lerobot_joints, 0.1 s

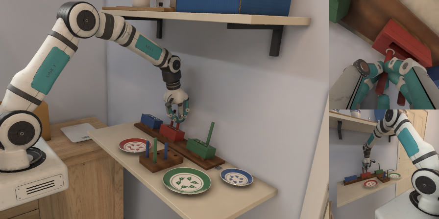R joints -4 29 89 -2 47 -66, 703 36 105, 25 -1 -97, 32 94 8, 9, tips 0 -10 147, 10 -3 146, 6 12 147, -9 11 148, -12 -3 148. Torso joints 671. Base. Camera -74 -838 534, 59 74 -32, 79 -61 4
{"j1.pos": -3.6, "j2.pos": 29.0, "j3.pos": 89.4, "j4.pos": -1.6, "j5.pos": 46.9, "j6.pos": -66.1, "grip.pos": 5, "thumb_x.pos": 0.0, "thumb_y.pos": -10.2, "thumb_z.pos": 147.0, "index_x.pos": 10.5, "index_y.pos": -3.0, "index_z.pos": 145.5, "middle_x.pos": 6.1, "middle_y.pos": 11.5, "middle_z.pos": 147.3, "ring_x.pos": -8.9, "ring_y.pos": 10.6, "ring_z.pos": 148.3, "little_x.pos": -11.5, "little_y.pos": -3.4, "little_z.pos": 148.4, "t1.pos": 670.9, "forward.pos": 0.0, "left.pos": 0.0, "turn_left.pos": 0.0}

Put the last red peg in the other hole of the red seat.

{"j1.pos": -3.6, "j2.pos": 29.0, "j3.pos": 89.6, "j4.pos": -1.6, "j5.pos": 46.5, "j6.pos": -66.1, "grip.pos": 6, "thumb_x.pos": 0.0, "thumb_y.pos": -11.0, "thumb_z.pos": 146.8, "index_x.pos": 11.5, "index_y.pos": -2.9, "index_z.pos": 145.4, "middle_x.pos": 6.0, "middle_y.pos": 12.3, "middle_z.pos": 147.2, "ring_x.pos": -8.7, "ring_y.pos": 10.8, "ring_z.pos": 147.6, "little_x.pos": -11.1, "little_y.pos": -4.3, "little_z.pos": 148.1, "t1.pos": 670.8, "forward.pos": 0.0, "left.pos": 0.0, "turn_left.pos": 0.0}
